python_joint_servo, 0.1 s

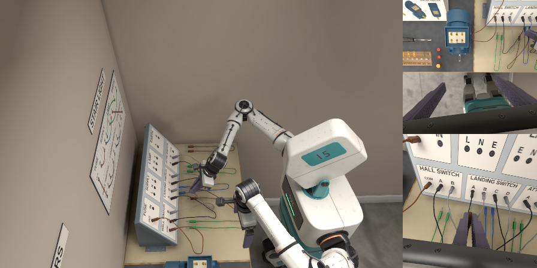R joints 98 62 -103 121 63 -72 71, 503 -277 963, 47 -5 -88, -11 -99 0, 10. L joints 139 23 -100 92 -45 99 -111, 366 74 1229, 0 0 -100, 0 -100 0, 128. Torso joints 387. Base. Camera 580 608 2427, -9 -64 -76, -99 17 -2
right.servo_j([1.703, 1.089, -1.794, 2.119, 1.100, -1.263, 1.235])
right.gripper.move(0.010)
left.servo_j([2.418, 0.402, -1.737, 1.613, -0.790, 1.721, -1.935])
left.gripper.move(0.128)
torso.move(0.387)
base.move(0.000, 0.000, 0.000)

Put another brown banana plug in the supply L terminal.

right.servo_j([1.763, 0.935, -1.754, 1.849, 1.331, -1.317, 1.072])
right.gripper.move(0.000)
left.servo_j([2.416, 0.404, -1.738, 1.618, -0.791, 1.717, -1.934])
torso.move(0.389)
